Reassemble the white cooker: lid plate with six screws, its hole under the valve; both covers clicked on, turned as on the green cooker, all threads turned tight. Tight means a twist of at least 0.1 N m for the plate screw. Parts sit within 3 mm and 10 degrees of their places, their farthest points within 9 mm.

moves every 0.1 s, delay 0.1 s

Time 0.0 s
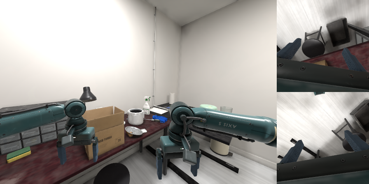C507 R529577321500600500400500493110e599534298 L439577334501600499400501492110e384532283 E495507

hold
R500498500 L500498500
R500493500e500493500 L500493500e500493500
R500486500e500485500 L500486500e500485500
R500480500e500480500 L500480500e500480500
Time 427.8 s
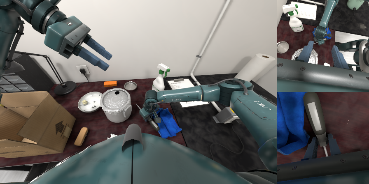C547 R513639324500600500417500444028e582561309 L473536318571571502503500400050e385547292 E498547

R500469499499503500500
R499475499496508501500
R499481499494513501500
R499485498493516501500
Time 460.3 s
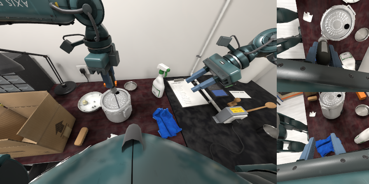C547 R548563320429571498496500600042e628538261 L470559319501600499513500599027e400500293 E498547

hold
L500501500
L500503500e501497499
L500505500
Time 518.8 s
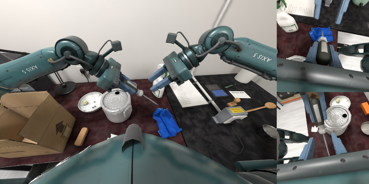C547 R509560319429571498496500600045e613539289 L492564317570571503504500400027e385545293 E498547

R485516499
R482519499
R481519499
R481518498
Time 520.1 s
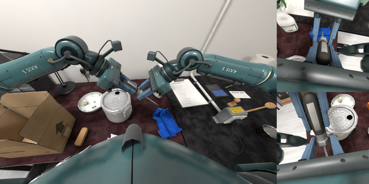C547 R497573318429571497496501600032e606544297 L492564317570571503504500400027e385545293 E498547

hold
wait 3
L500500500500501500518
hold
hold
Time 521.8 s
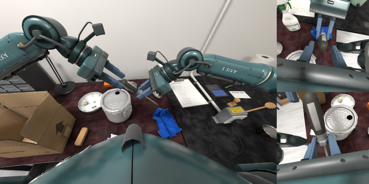C547 R497573318429571497496500600028e606544297 L481552316570571503503501400045e379541288 E498547

R510510503502486495500 L460478500500500495500e478495468
R512512502502483495500 L457483500500500493500
R513512502502482494500 L456485500500500491500
R513513503502482494500 L456487501500500491500
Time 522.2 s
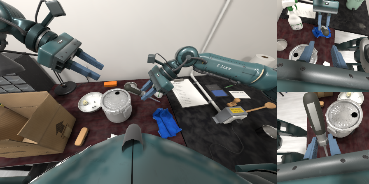C547 R501577319436576485476499597028e604545298 L463543317576565502503500400045e370539275 E498547

R512514503502483494500 L459488501500500493500
R510515502503483494500 L475492500500500496500
R508516501504483495500
R507516501506483497500
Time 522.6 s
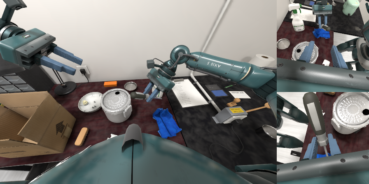C547 R506583320449582473451499587028e600546301 L450539317582558503503500400045e364540261 E498547

R505515501507484498500
R504515501507484498500 L500500500
R503516501507483498500e493501505
R503517501507483499500e492502505
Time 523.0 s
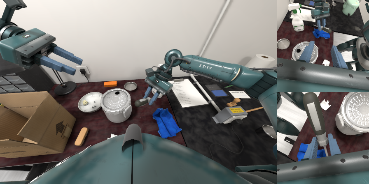C547 R508590321459586470431493572028e597548303 L450539317582558503503500400045e364540261 E498547

R503518501507483499500e493503504
R502518500507483498500
R503518500507483498500
R503517501507483498500
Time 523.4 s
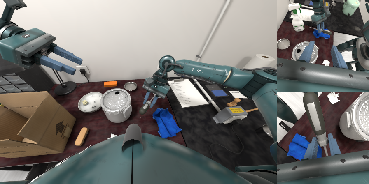C547 R509598321470590470414488550028e593549305 L450539317581558503503500400045e364540262 E498547

R503517501507484499500
R502518501507484499500
R502518501507483498500
R502517501507483498500
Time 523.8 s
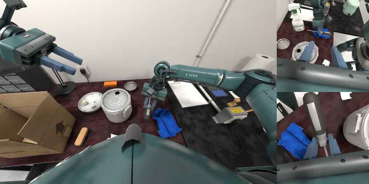C547 R510606321479594473404486526028e591551307 L450539317581558503503500400045e364540262 E498547

R502517501507483498500
R502517502507483499500
R502518502507483499500
R502517502507484498500
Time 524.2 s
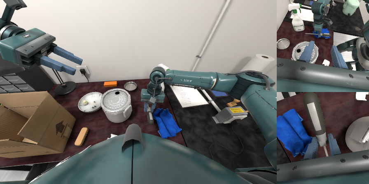C547 R511614322488597479401487499028e588553308 L450539317581558503503500400045e364540262 E498547

R502517501507484498500
R502517501507483499500
R502517502507483499500
R502516502507483498500
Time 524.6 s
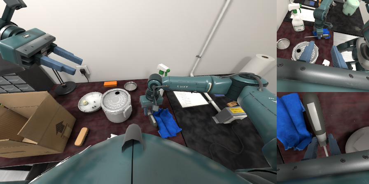C547 R512621323495599488404491472028e586555309 L450539317581558503503500400045e364540262 E498547

R501515502507483498500
R501514502507484499500
R501515502507486499500
R501520501504491499500
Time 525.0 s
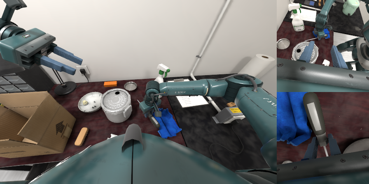C547 R513628324499600498414498449028e584556309 L450539317581558503503500400045e364540262 E498547

R501524500
R500525501
R500524500
R500515500
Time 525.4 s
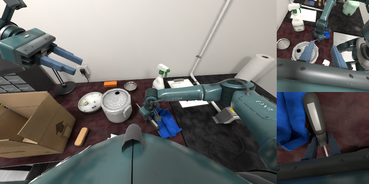C547 R513639324500600500417500444028e582560308 L450539317581558503503500400045e364540262 E498547

hold
hold
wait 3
R500502500
R500504500
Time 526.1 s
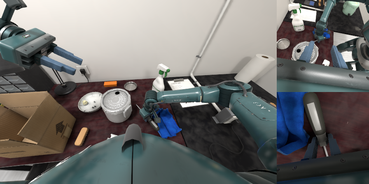C547 R513641324500600500417500445028e582562308 L450539317581558503503500400045e364540262 E498547

R500505500
R500505500
R500505500
R500500500
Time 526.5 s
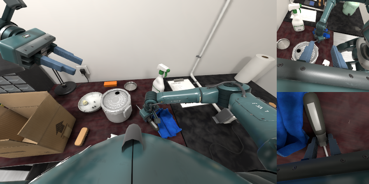C547 R513643324500600500417500445028e581563308 L450539317581558503503500400045e364540262 E498547

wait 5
R500500500500500500516
hold
hold
hold
hold
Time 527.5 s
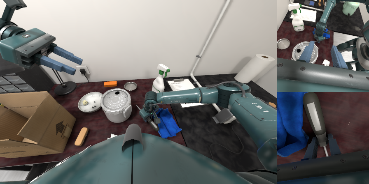C547 R513643324500600500417500445028e581563308 L450539317581558503503500400045e364540262 E498547

hold
hold
hold
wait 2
R500477499
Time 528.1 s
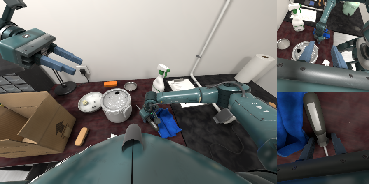C547 R513643324500600500417500445044e581563308 L450539317581558503503500400045e364540262 E498547

R500455499500501500530
R500454499499507500500
R499465498498515499500
R498470498497518499500
